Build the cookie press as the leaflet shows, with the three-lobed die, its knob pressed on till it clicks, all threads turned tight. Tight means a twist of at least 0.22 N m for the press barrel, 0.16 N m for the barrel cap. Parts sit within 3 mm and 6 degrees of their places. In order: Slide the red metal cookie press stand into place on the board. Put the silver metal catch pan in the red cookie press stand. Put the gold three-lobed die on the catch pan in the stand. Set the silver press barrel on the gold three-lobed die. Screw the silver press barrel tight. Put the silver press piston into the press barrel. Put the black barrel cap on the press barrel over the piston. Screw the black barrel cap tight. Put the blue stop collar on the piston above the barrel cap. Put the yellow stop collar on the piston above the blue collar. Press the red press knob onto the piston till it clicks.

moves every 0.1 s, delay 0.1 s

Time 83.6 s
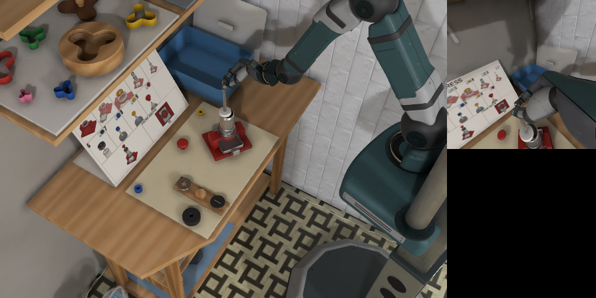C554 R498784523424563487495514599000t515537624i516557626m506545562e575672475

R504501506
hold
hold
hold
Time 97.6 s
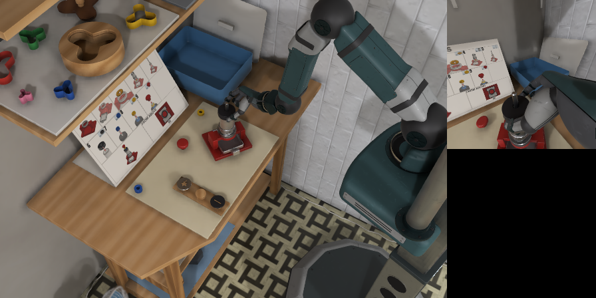C554 R499815521430570488483500599035t516511624i516577625m507545563e558694488

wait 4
Rt500512499i500490498
R500501501t500504500i500496500
Rt500499500i500501500
Rt500497500i500503500
Rt500496500i500505500
Rt499494500i500509500m500499505
Ri500507500m500499506
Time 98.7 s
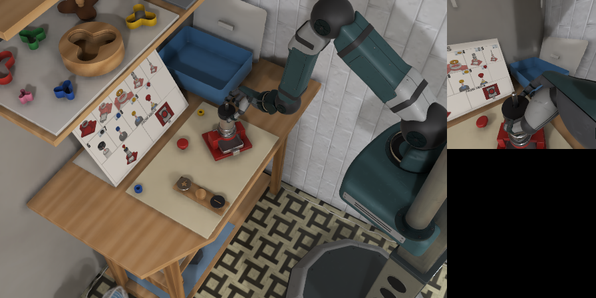C554 R498815522430571488483500599041t516507624i516581625m507545563e558695488

Rt500499500m500500506
R500499500500499499500t500503500i499500500m500500506
R499497500498497491500i500499500m500500505
R497495500496493480500m500500504
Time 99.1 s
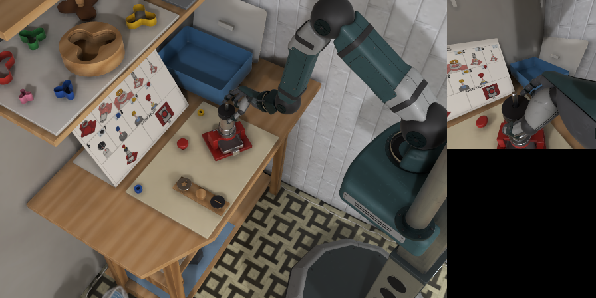C554 R498815522434574486482502598044t516506624i515587625m507544572e559693487

R494494500495485469500
R492493503495477462500
R491492504495469460500
R491493504494464463500
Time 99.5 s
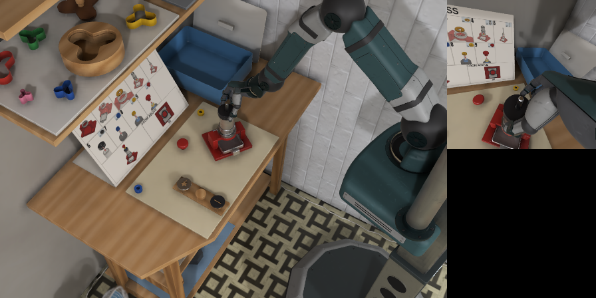C554 R497813522478593470462521590043t515507624i515586625m507544574e562687484

R491495503492460467500
R490496501490456471500
R491497498493453479500
R493498494496450488500
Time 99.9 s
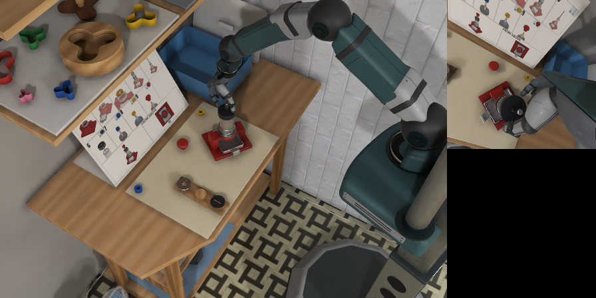C554 R495811523543584467433554551043t515507624i515586625m507544574e553701487

R496499492498448495500
R499500491499448498500
R501501491500448500500
R502501491500447500500
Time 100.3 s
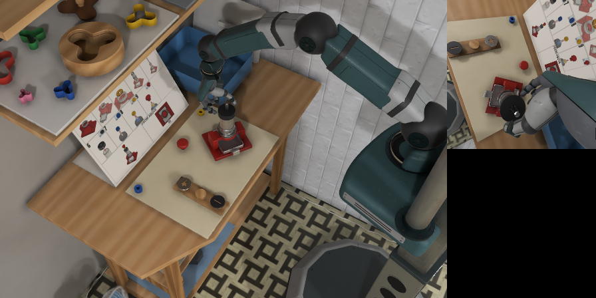C554 R495811521560580508421560490043t515507624i515586625m507544574e550703484

R505501491500447500500
R506500492500447500500
R507500494500447500500
R508500496500447500500
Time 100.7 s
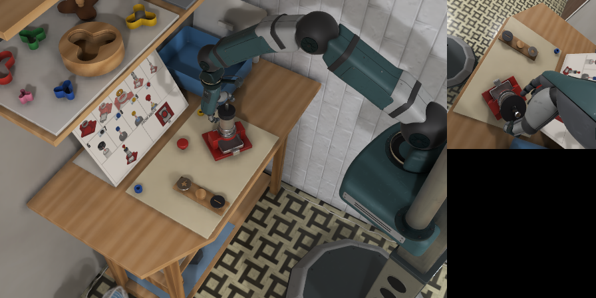C554 R496811519536580548452560436043t515507624i515586625m507544574e550698480

R510500497500448500500
R510500499500448500500
R509500501500447499500
R509500503500447499500
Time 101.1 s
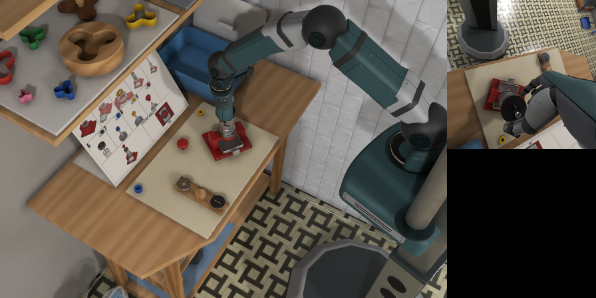C554 R498811518484580558520560423043t515507624i515586625m507544574e554692478

R508500504500452500500
R506499505500458500500t500503500i500496500
R504500503500473500500t500505500i500495500
R501500501500490500500i500495500
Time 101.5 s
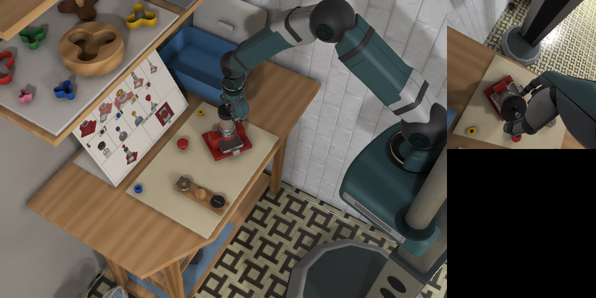C554 R500811519454580539560560448039t516509624i515583625m507544574e557689479

Rt500504500i500495500
Rt500504500i500495500
Ri499500500
Rt500503500i500501500
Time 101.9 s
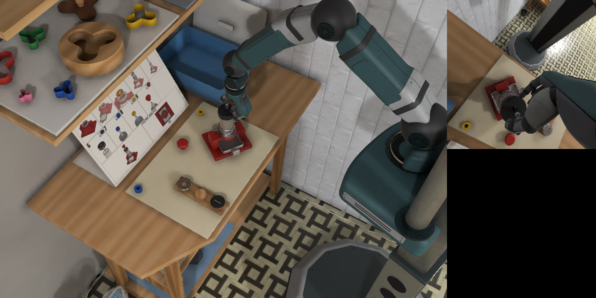C554 R500811519454580539561560449033t515515624i515581625m507544574e557689479

Rt500504500i500501500
Rt500504500
Rt500504500
Rt500504500
hold
Rt500503500
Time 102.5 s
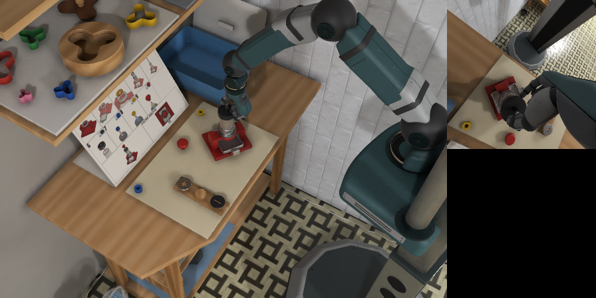C554 R500811519454580539561560449027t516521624i515582625m507544574e557689479

Rt500503500
Rt499500500i500498500
Rt500503500i500495500m500500498
Rm500500497
Rt500504500i500495500m500500497
Rt500504499i500495499m500500497
Ri500495500m500500497
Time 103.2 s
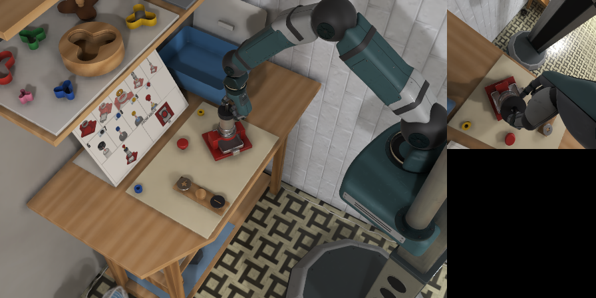C554 R500811519454580539561560449026t515521625i515580626m507544571e557689479

Rt500504499m500500497
hold
hold
hold
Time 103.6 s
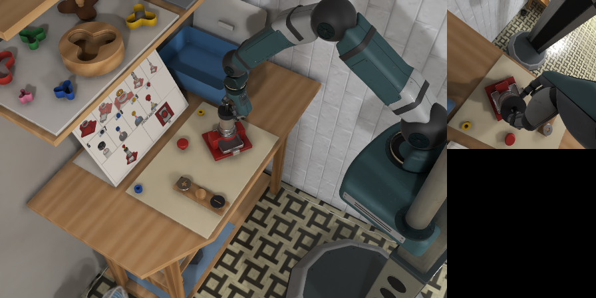C554 R500811519454580539561560449025t515522624i515580626m507544567e557689479

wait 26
R500500500500501500500
R498500499500514500500
R495500497500530500500
R492500496500543500500t501503500
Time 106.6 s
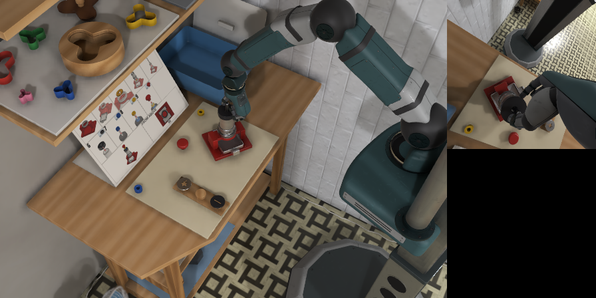C554 R499811519464580547549560436025t515522624i515580626m507544567e556690478

R491501496501551500500
R490501498501554501500
R490501501501555501500i500495499
R490500503500555500500
